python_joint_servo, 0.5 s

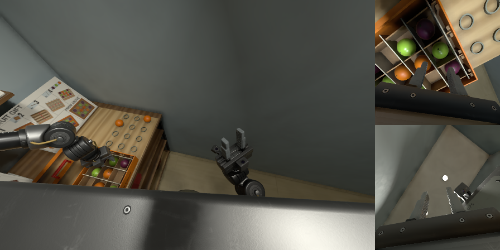R joints -21 -1 -8 129 -34 53 -6, 286 -109 482, 18 30 94, -56 82 -15, 40. L joints 65 73 -106 123 -58 -31 -12, 306 441 119, 6 4 -100, 57 -82 0, 45. Torso joints 897. Base. Camera 121 4 780, 56 3 -83, 5 -100 0
right.servo_j([-0.360, -0.026, -0.146, 2.253, -0.599, 0.923, -0.099])
right.gripper.move(0.040)
left.servo_j([1.137, 1.282, -1.843, 2.155, -1.011, -0.534, -0.209])
left.gripper.move(0.045)
torso.move(0.897)
base.move(0.000, 0.000, 0.000)

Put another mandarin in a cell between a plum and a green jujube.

right.servo_j([-0.360, -0.025, -0.146, 2.251, -0.599, 0.925, -0.100])
left.servo_j([1.240, 1.106, -1.789, 1.747, -1.020, -0.398, -0.380])
